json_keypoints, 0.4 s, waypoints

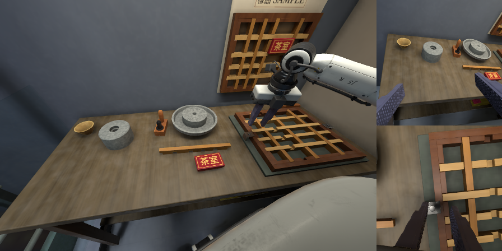R 379 -468 904, 13 -9 -99, -53 -85 1, 39. L 274 334 1132, 64 -54 -55, -39 -84 37, 128. Base. Head -26 42. Camera 145 -36 1248, 67 -32 -67, -43 -90 0
{"right": {"points": [363.0, -457.1, 1022.8, 394.5, -442.6, 904.2, 363.6, -492.8, 904.5]}, "left": {"points": [197.2, 399.0, 1197.7, 244.5, 271.8, 1159.6, 302.6, 396.0, 1104.1]}, "base": [0.0, 0.0, 0.000], "head": [-0.448, 0.736]}

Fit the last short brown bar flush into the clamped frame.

{"right": {"points": [365.6, -409.5, 1022.4, 394.2, -382.9, 905.2, 388.0, -441.6, 905.2]}, "base": [-0.1, 0.0, 0.000]}
